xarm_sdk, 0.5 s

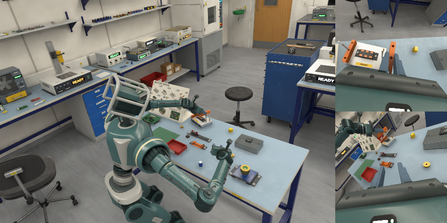R 495 -196 933, 48 82 -31, 76 -56 -32, 36. L 701 169 936, 76 -6 -65, -7 -100 0, 13. Base. Camera -304 -1067 1883, 42 76 -50, 83 -54 -12
right.set_servo_cartesian([495.3, -196.2, 932.6, -134.0, -63.2, 10.7])
right.set_gripper_position(279)
left.set_servo_cartesian([701.1, 169.2, 936.0, 179.7, -49.4, -3.9])
left.set_gripper_position(100)
base.move(0.0, 0.0, 0.0)

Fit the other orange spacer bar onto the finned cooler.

right.set_servo_cartesian([495.3, -196.2, 932.7, -133.9, -63.2, 10.8])
left.set_servo_cartesian([693.1, 163.8, 929.0, 180.3, -49.5, -4.3])
left.set_gripper_position(70)
base.move(0.0, -0.2, 0.0)
